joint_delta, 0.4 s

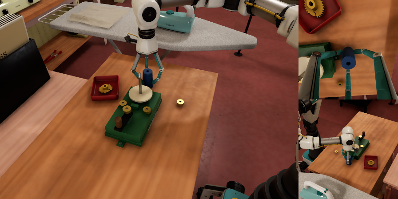R joints 99 45 -91 87 -89 89 -17, 599 -188 37, 0 1 -100, -50 -86 -1, 37, tips 0 -25 198, 21 12 199, -22 13 199. Torso joints 244. Camera 286 424 598, 32 -64 -70, -90 -44 -1

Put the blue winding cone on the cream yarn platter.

R556482530497534570409485t500511497i484491495m516491495
